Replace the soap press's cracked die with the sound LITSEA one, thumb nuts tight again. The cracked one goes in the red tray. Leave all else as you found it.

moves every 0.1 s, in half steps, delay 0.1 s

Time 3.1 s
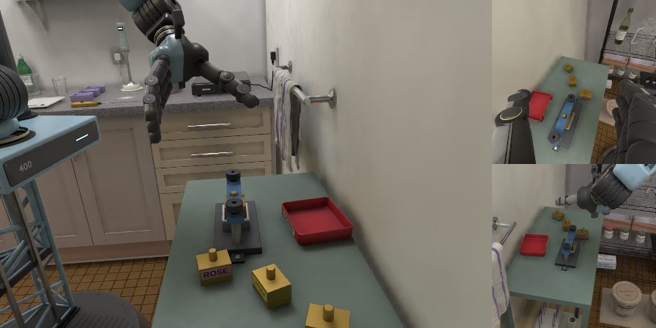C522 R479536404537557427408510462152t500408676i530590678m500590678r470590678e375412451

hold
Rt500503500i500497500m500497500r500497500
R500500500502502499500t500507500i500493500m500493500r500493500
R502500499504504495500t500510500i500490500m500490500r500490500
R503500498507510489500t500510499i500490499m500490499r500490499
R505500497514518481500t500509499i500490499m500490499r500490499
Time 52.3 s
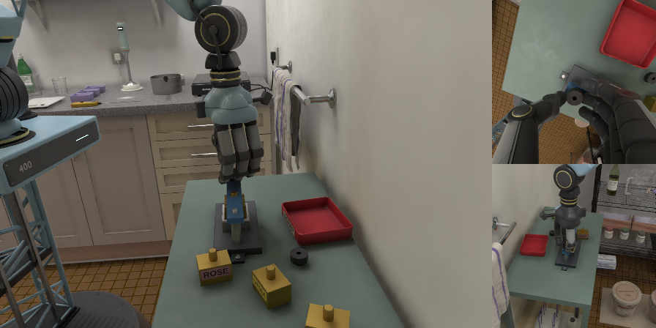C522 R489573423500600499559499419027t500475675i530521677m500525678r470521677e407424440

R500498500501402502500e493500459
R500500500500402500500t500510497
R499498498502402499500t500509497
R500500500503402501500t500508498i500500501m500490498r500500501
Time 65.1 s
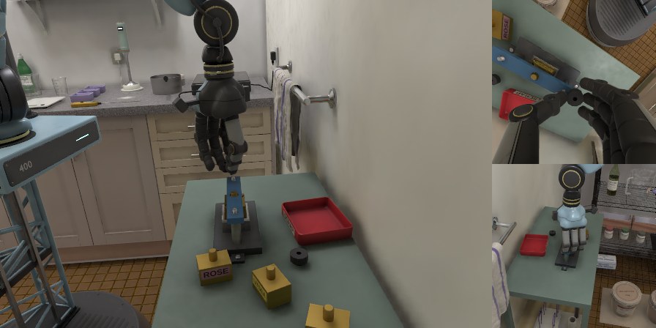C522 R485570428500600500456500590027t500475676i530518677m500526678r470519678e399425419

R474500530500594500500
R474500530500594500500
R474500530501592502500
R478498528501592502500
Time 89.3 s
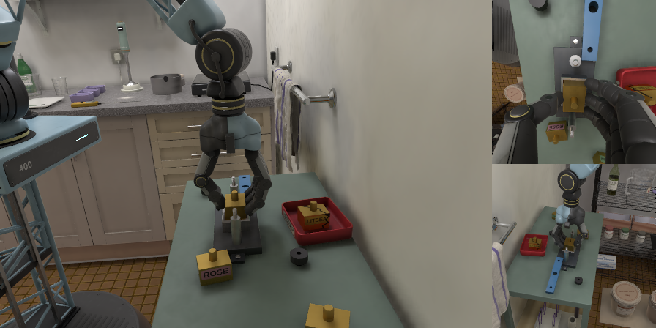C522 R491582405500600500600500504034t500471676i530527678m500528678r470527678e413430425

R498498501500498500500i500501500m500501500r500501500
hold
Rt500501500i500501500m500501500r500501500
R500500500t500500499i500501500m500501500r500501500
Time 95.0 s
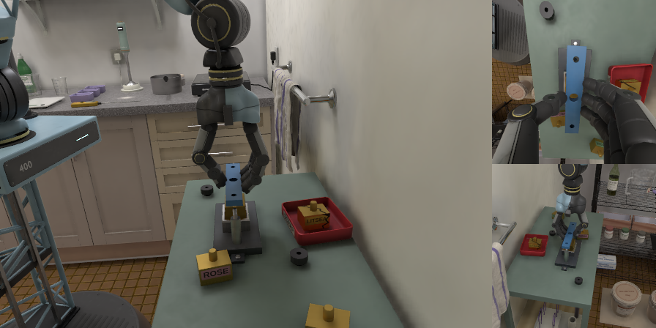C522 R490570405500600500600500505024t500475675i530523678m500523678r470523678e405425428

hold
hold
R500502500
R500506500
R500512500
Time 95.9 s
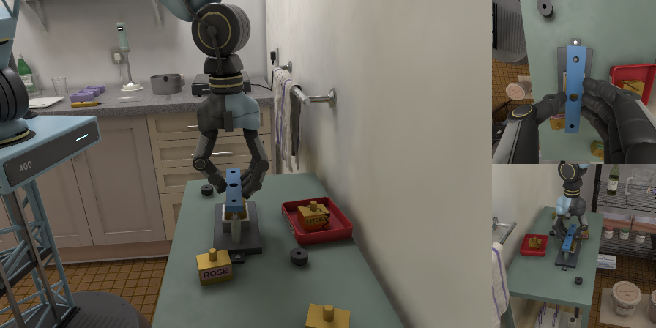C522 R491574405500600500600500505024t500475675i530523678m500523678r470523678e408427427

R500522500
R500518500
R500512500
R500506500
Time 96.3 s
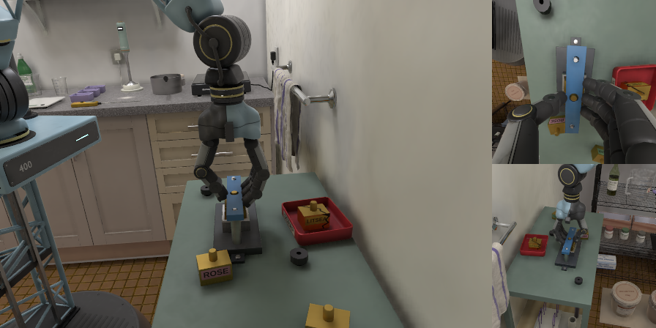C522 R491577405500600500600500505024t500475675i530523678m500523678r470523678e410428427

hold
hold
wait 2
R500500500500498500500t500509497i500494498m500495498r500495498
Rt500501500i500499500m500499500r500499500
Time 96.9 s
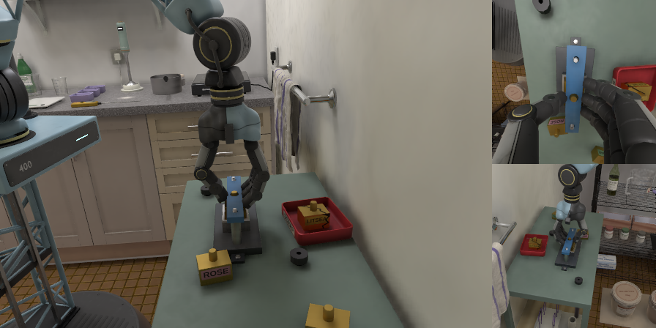C522 R491578405501600500600499505024t500475675i530523678m500523678r470523678e410428426

Rt500499500i500501500m500501500r500501500
hold
Rt500500499i500501500m500501500r500501500
R500498500500498500500t500499500i500501500m500501500r500501500
R498486501500496500500t500496500i500506500m500505500r500505500
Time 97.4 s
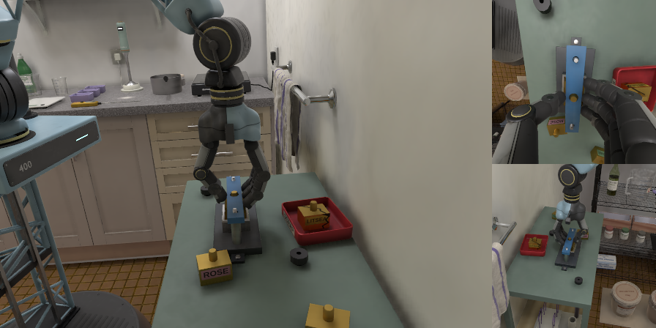C522 R491578405501600500600499506029t500473676i530524678m500525678r470525679e410428426

R497470507500490500500t500491500i500509500m500508500r500508500
R487450525500468500500t500492500i500507500
R477440543500440500500t500496500
R471454559500416500500
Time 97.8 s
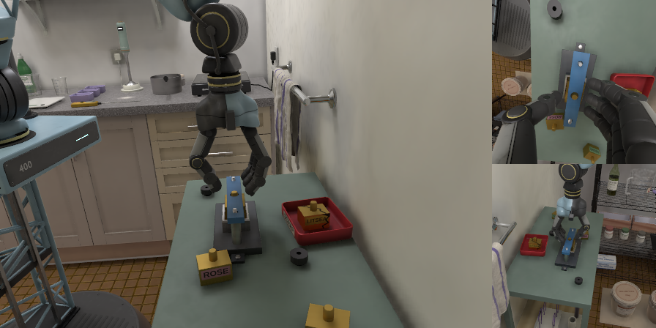C522 R489571408501600500598499521043t500465676i530532678m500532678r470532679e406426427

R467480568500402500500
R466498574500396500500
R464500575501394502500
R464498575501394502500
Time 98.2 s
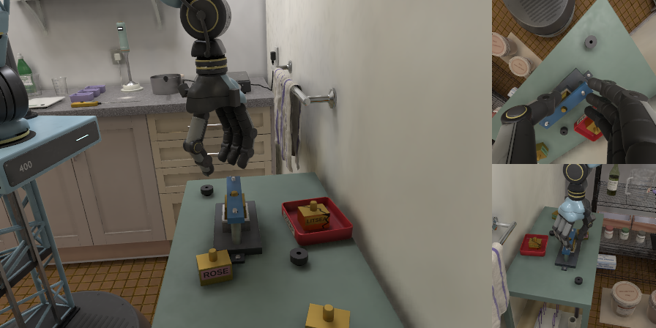C522 R482567424501600500555500583044t500465676i530533679m500533678r470533679e395420430

R467504571500396500500
R467518571500396500500
R465538572500398500500
R470568564501410502500
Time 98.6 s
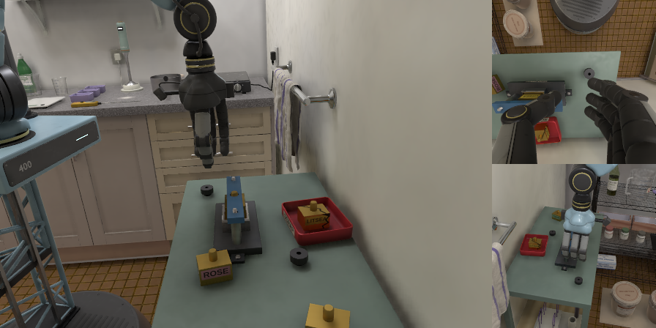C522 R476569437501600499494501600044t500465676i530533679m500533678r470533679e393419430

R475586551501426502500
R486574530500454500500
R494548513502480499500
R498520504
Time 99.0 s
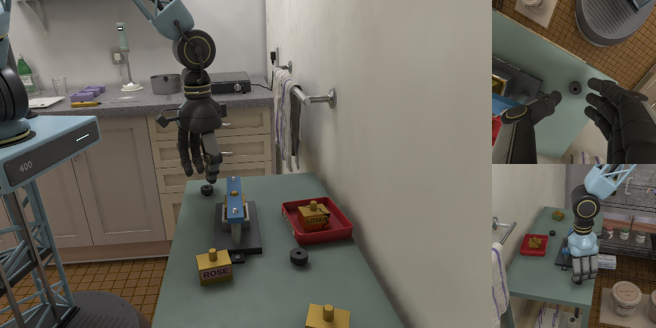C522 R472584446500600499451501587044t500465676i530533679m500533678r470533679e402423427

hold
hold
hold
hold
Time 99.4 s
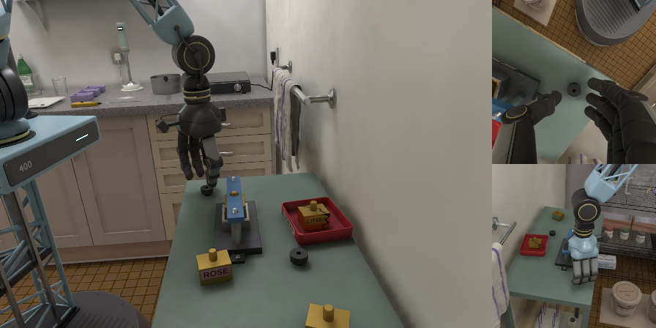C522 R471585446500600500451500587044t500465676i530533679m500533678r470533679e403425426

hold
R500516500
R500532500
R498542501
R498538501
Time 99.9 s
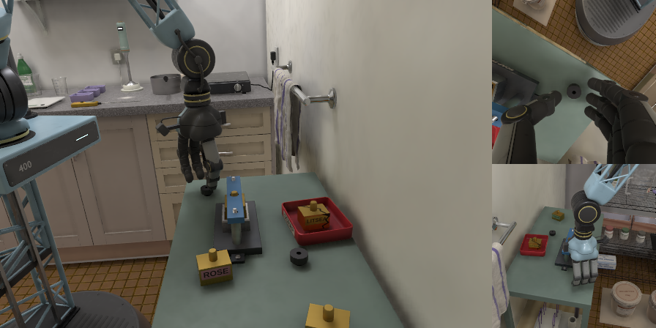C522 R471588446500600500451500587044t500465676i530533679m500533678r470533679e406426426

R498522501
hold
R500500500
hold
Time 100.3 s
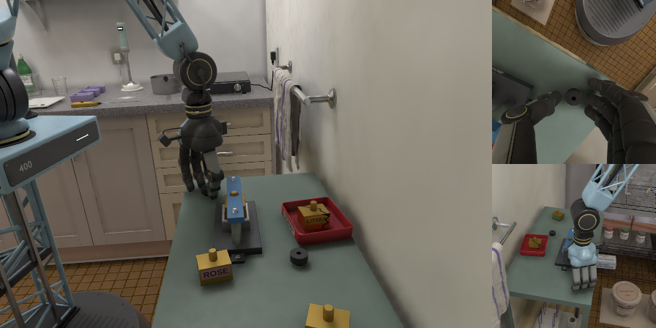C522 R471593446500600500451500587044t500465676i530533679m500533678r470533679e410428426

hold
Rt500504500i500496500m500496500r500495500
Rt500507500i500492500m500493500r500494500
Rt500510500i500494500m500490500r500494500
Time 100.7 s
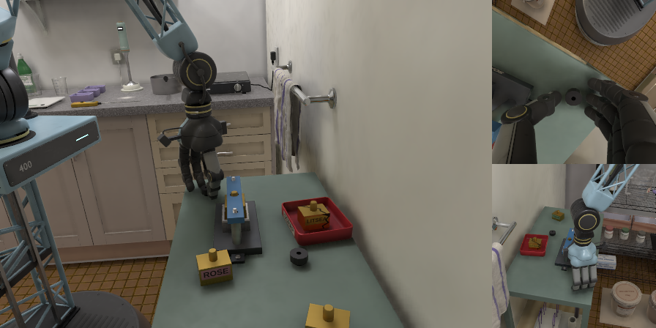C522 R471593446500600500451500587043t500466676i530532679m500532678r470532679e410428426

Rt500505500i500494500m500495500r500494500
Rt500505500i500495500m500495500r500494500
Rt500503499i500497499m500498499r500497499
Rt500509497i500495498m500495498r500496498
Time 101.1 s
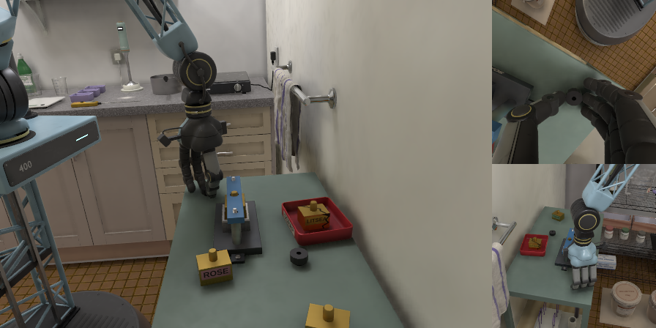C522 R471593446500600500451500587029t500473676i530524679m500525678r470524679e410428426

Rt500515494i500493497m500491497r500494497
R502492499500498500500i500495498
R502480499t500513496i500495499m500487497r500495499
R509456487500486500500t500510497m500485496
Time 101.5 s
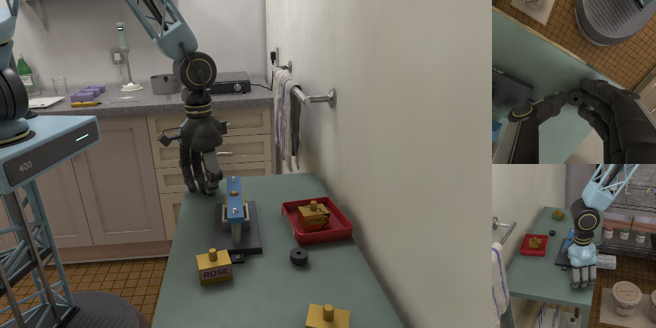C522 R471593446500600500450500587026t500478674i530518676m500527679r470519676e410428426

R519430474500466500500m500484495
R531412459500448500500t500507498m500485496
R539416449500436500500t500506499m500487497
R543428444500426500500t500504499i500501501m500488497r500501501
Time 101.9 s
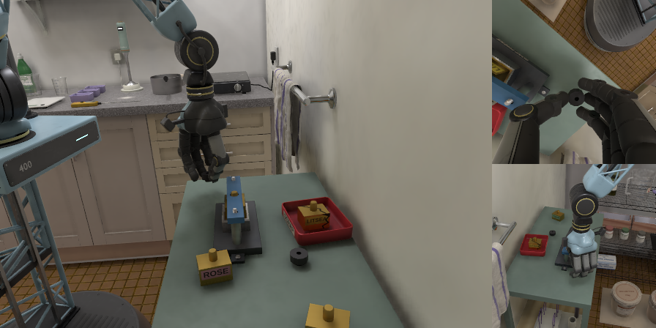C522 R475581442501600500434500575025t500479674i530515676m500528679r470516676e401424422

R547444440500420500500t500503499i500502501m500489497r500502501
R549466436500416500500t500502499i500503501m500490497r500503501
R549486436500418500500t500501500i500503501m500491498
R539500449500436500500r500502501
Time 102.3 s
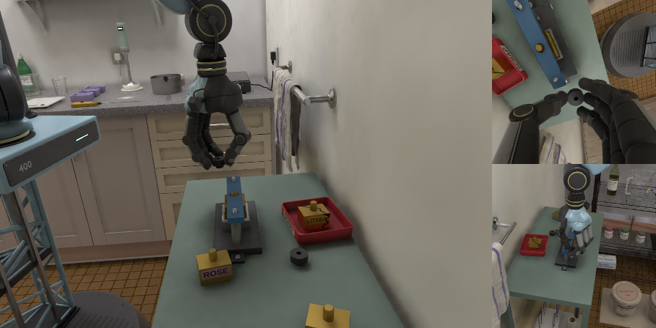C522 R484568430501600500405501530026t500477675i530517677m500527679r470517677e396426411

R525500468500458500500m500490497e509528447
R510500486t500504499e505518466
R504500495499494498500t500504499m500493498
Ri500501500
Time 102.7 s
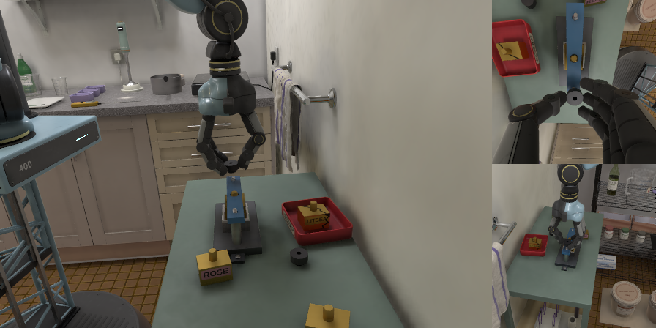C522 R489568422500600500400500497026t500475676i530519677m500525679r470519678e398432400

Rt500503499r500501500
hold
hold
Rm500493498
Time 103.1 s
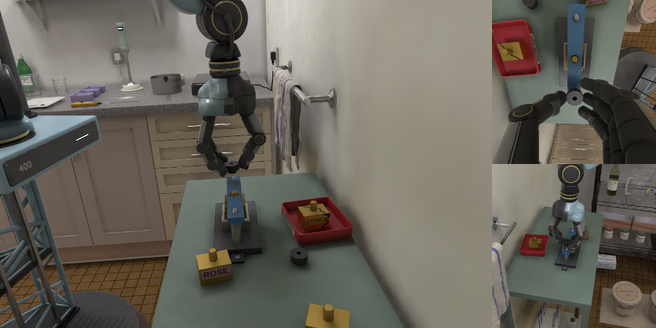C522 R489568422501600500400501497027t500475676i530519677m500525679r470520678e398431400

Rt500505499m500492498r500499500
hold
R500502500i500499500
R502504499
R502508499t500504499m500493498
R503510501i500501500r500501500
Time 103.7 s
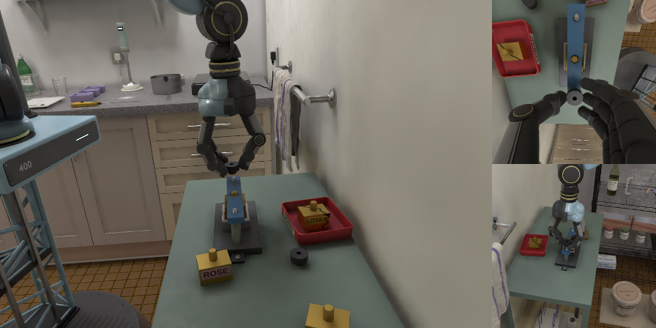C522 R490569422501600500400501497027t500475676i530519677m500525679r470519678e399432400

R501512502t500503499m500494498
R501512502t500502499
R500512500500502500500
R500508500500508500500t500503499m500493498
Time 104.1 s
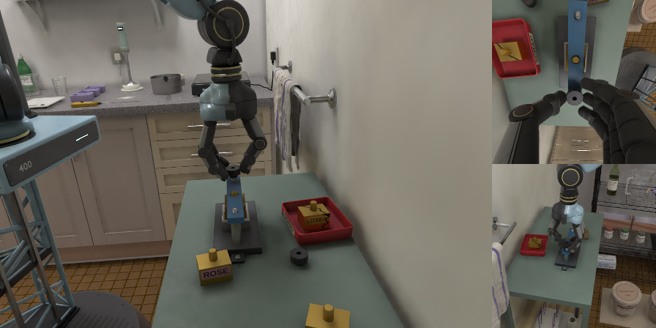C522 R490571422501600500400501497027t500475676i530520677m500525679r470520678e400433399

R500504500500530500500t500506498i500499500m500493498r500499499
R500500500500564500500t500507498m500492498
R500500500500590500500
R500500500500600500500i500499500m500491498r500499500
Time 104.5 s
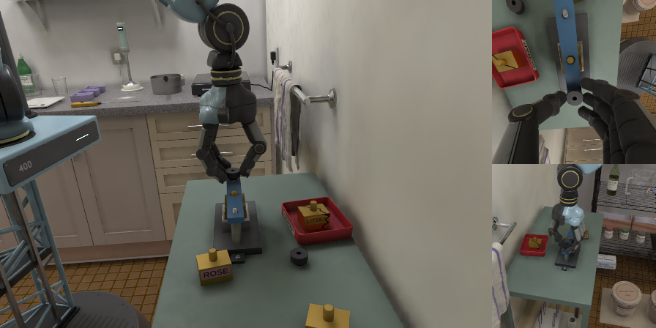C522 R490572422501600500402501519027t500475676i530519677m500525679r470519677e401432402

R500500500500602500500
R500498500500604500500
R498500501500604500500t500505499m500492498
R498500501500604500500r500501500
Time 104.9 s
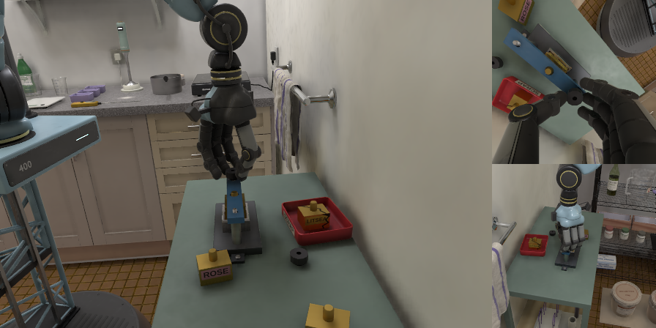C522 R490572422501600500445500584026t500475676i530519677m500525679r470519677e402428414

R498500501500604500500t500504499i500501500m500493498
R498500501501604502500
R500500500499602503500t500504499m500494498r500501501
R500500500498600501500
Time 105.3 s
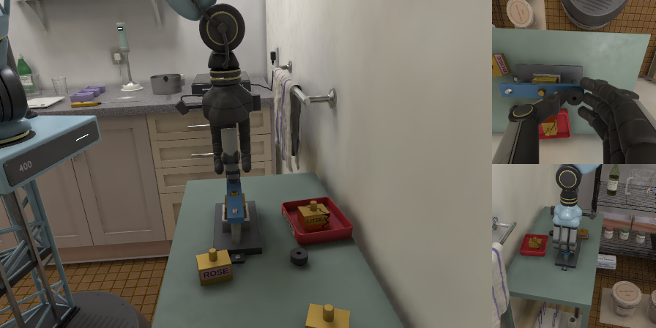C522 R490572422501600500506500600027t500474676i530519677m500525679r470519677e403426420

R498500501500600500500m500493498
R498500501500600500500m500494498
R500500500500600500500
R499500503498600501500
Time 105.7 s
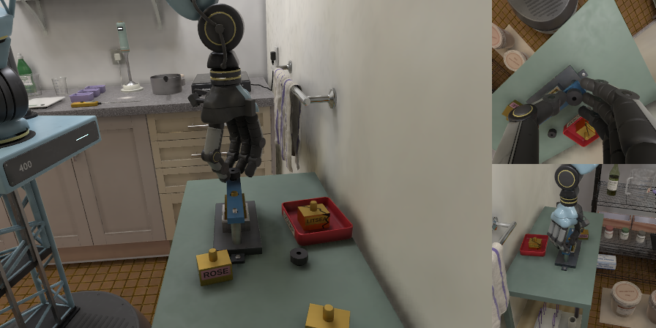C522 R489572422500600500569500572027t500475676i530519677m500525679r470520678e405425427

R499500503500600500500t500504499
R501500502500598500500t500503499
R500500500500598500500
R501500502498600501500
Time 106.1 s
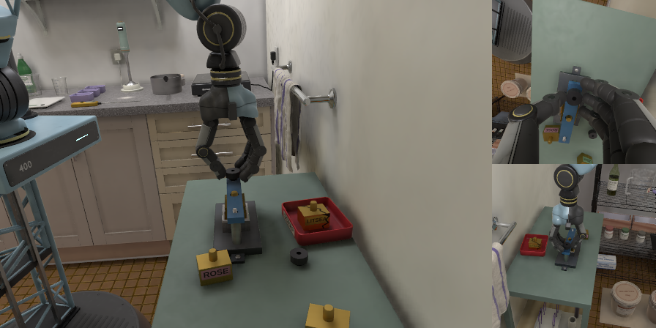C522 R489572422500600500599500510027t500474676i530519677m500525678r470520678e406424434

R501500502500600500500
R501500502500600500500t500504498
R500500500500600500500
R501500502498600501500t500505498
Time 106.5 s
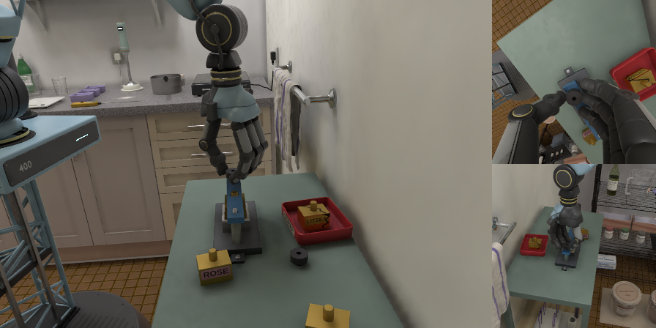C522 R490572423500600501578500437027t500474676i530519677m500525678r470520678e408424442

R501500502498600501500t500507498i500499500m500493498r500499499
R500500500500600500500t500508498i500498500m500491498r500498499
R500500500499600498500t500508498
R500500500500600500500
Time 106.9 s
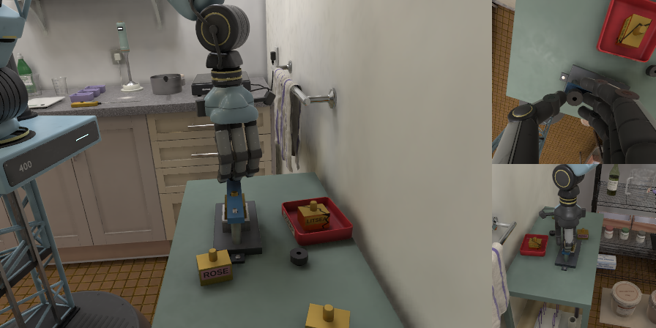C522 R490573423500600500527501404026t500475676i530519677m500525678r470519677e409424447

R500500500498600501500t500507498m500492498
R502500499498598501500t500504499i500501500m500492498r500501500
R500500500500598500500i500502500m500493498
R500500500500600500500t500503499
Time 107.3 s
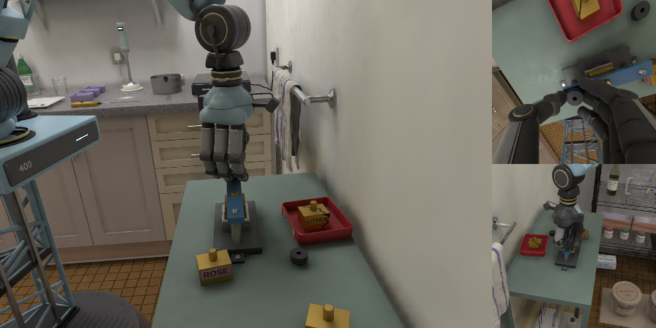C522 R490573423500600500459500409026t500475676i530518677m500525679r470519677e410425454

R499500498500600500500m500493498e508506528
R500500500498598501500m500493498
R499500498500582500500t500504499m500492498
R500500500500556500500t500505498
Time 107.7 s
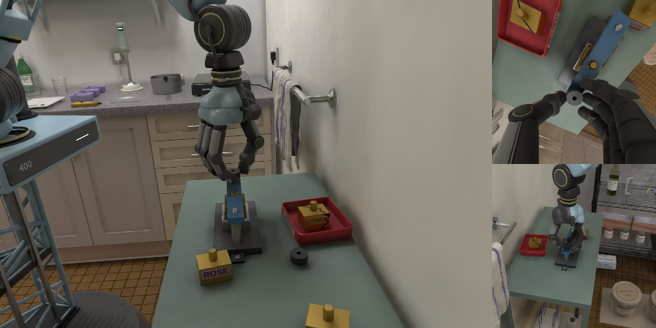C522 R490573423500600500407500464027t500475676i530519677m500525679r470519677e412427462

R500500500500530500500t500506498i500499500
hold
Rr500499500
Rm500492498
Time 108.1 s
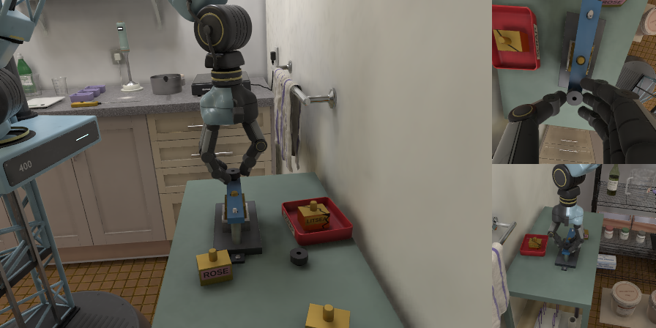C522 R490573423500600500402500483027t500475676i530519677m500525679r470519677e413427463

hold
Rt500504499m500495498
Rt500501500m500499500
Rt500499500i500501500m500501500r500501500
Rr500502500
R497500499500496500500t500499500i500502500m500501500
R498500501500488500500t500499500i500502500m500501500r500503500
R500498500500472500500t500496500i500504500m500504500r500504500
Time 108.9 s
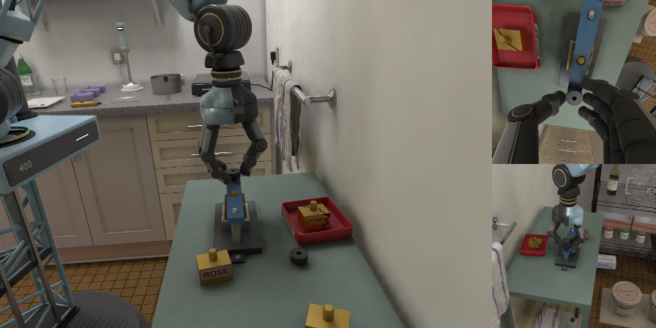C522 R490573423500600500402500479030t500473676i530520677m500527679r470521677e413427463

R500498500500442500500t500492499i500509500m500506499r500508500
R499498498500414500500t500493500i500509501m500504500r500508501
R499498498502402499500t500497500m500502500
R500498500502400499500r500504501
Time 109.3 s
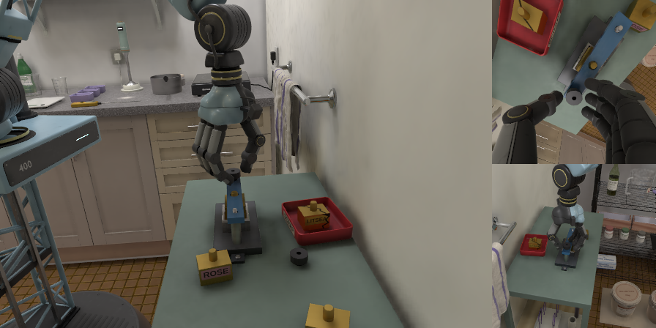C522 R490572422500600500420500440041t500467676i530528678m500531679r470528677e412426459

R500500500500400500500m500499499
R500500500500398500500i500501500
R500500500500400500500
R500498500502400499500
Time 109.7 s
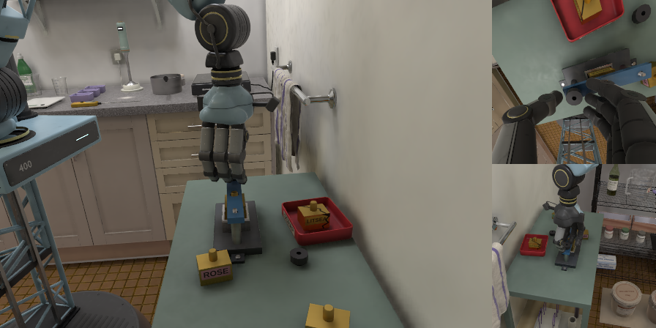C522 R490572423500600500479500402040t500467676i530530678m500530678r470530678e410425452

R500500500502400499500
R500500500500400500500
R500500500500400500500
R498500501500400500500
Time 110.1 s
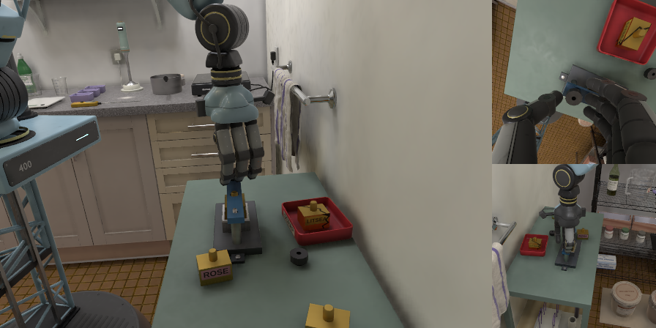C522 R490572423500600500554500416040t500467676i530530678m500530678r470530678e408424444

R498500501500400500500
R500500500501400502500
R500498500501400502500
R499500498502400499500
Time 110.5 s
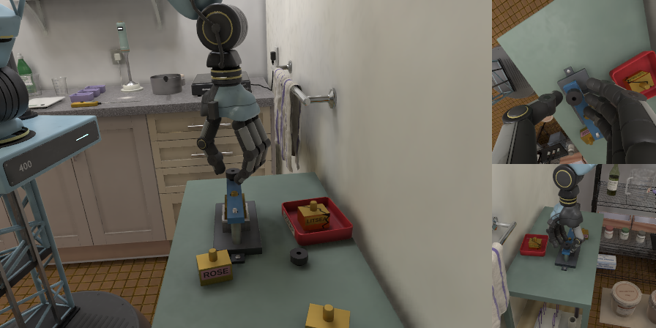C522 R490572423500600500593500463040t500467676i530530678m500530678r470530678e407424439

R500500500502400499500
R500500500500400500500
R500500500500400500500
R500500500500400500500
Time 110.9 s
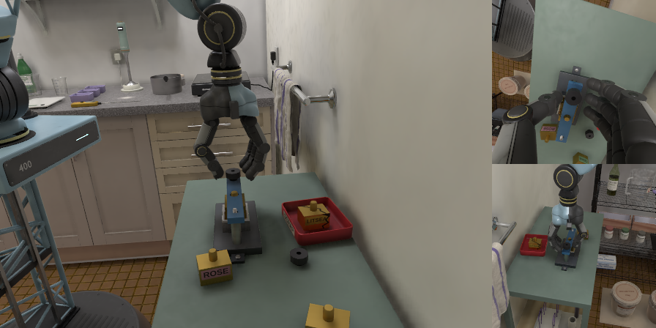C522 R490572423500600500595500532040t500467676i530530678m500530678r470530678e406424433

R499498498500400500500
R500500500500400500500
R500500500500400500500
R500500500500400500500
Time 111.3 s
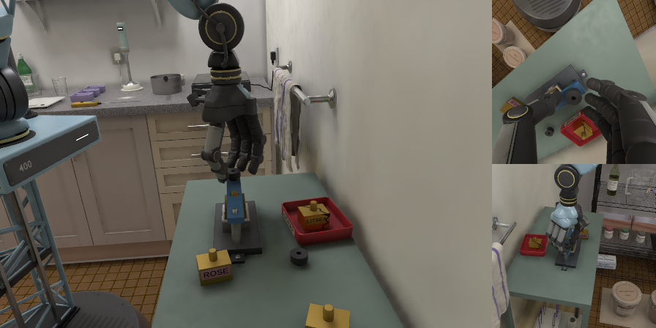C522 R490572423500600500544500590040t500467676i530530678m500530678r470530678e404425425

R500500500500400500500
R500500500501400502500
R500500500501400502500
R500500500502400499500
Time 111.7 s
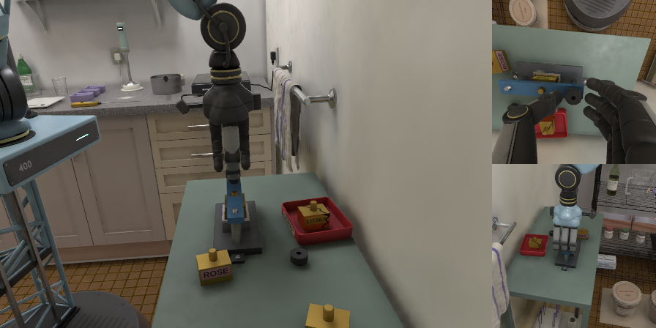C522 R490572423500600500484500599040t500467676i530530678m500530678r470530678e403426420

R500498500502398499500
R500498500500396500500
R502500499500396500500
R500500500500396500500
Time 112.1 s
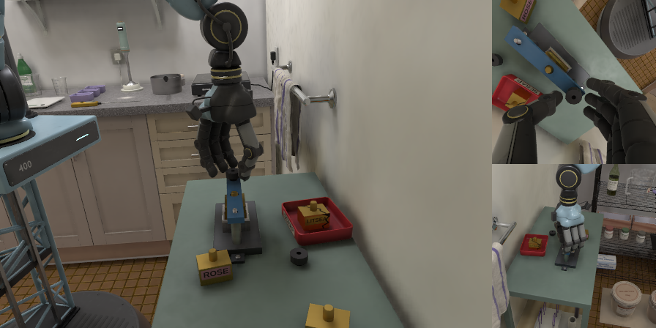C522 R490572423500600500417500556040t500467676i530530678m500530678r470530678e402429409

R499500498500396500500
R500502500500398500500
R500502500502418499500e493528440
R500502500502446499500e494530442
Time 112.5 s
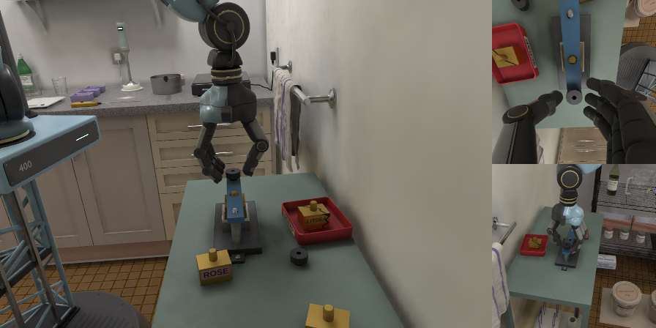C522 R490572423500600500400500491040t500467676i530530678m500530678r470530678e401433399

R499504498500474500500e497524457
hold
hold
hold
